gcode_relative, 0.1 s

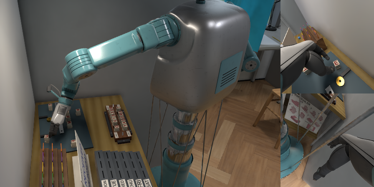R 161 -151 -5, -11 -10 -99, 76 63 -15, 96, tips 15 -12 123, 21 106 124, 4 106 125. L 316 574 63, 23 30 -93, 79 -62 0, 15, tips 15 -26 124, 15 -68 125, 7 -43 74. Base. Camera -578 987 869, 57 -63 -53, -71 -70 7

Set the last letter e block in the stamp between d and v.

T2 G91 G1 X0.1 Y0.7 Z-0.6 A0.0 B0.0 C0.0 S14.8
